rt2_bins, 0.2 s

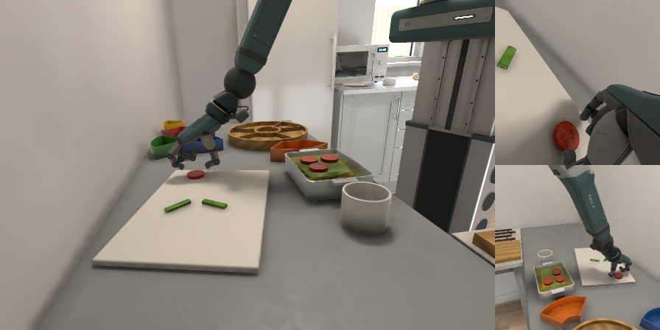R 706 -136 28, 7 -1 -100, 97 -23 7, 31, tips 16 15 108, 16 79 109, 6 44 74. Base. Camera 858 515 283, -39 -85 -36, -90 43 -4

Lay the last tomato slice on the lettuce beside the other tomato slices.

0 128 129 119 129 136 130 172 128 128 128 128 128 128 128 128 128 128 128 128
